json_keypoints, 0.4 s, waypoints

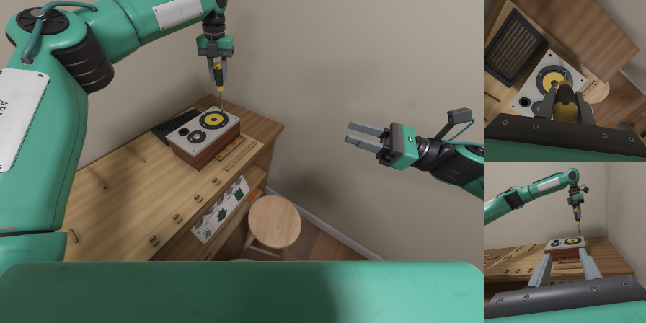R 448 -283 268, 50 87 0, 87 -50 0, 48. L 751 83 276, 0 0 -100, -15 -99 0, 33. Base. Head 0 50. Camera 130 -2 538, 63 0 -77, 0 -100 0
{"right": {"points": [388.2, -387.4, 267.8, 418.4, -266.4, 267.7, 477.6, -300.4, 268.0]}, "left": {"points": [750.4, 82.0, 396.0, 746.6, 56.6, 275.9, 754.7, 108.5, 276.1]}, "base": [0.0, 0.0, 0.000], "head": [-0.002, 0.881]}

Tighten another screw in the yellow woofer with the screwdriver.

{"right": {"points": [388.5, -387.5, 267.7, 418.8, -266.5, 267.6, 477.9, -300.5, 267.9]}, "left": {"points": [749.6, 83.4, 394.5, 740.9, 79.0, 274.5, 758.6, 88.4, 274.5]}}
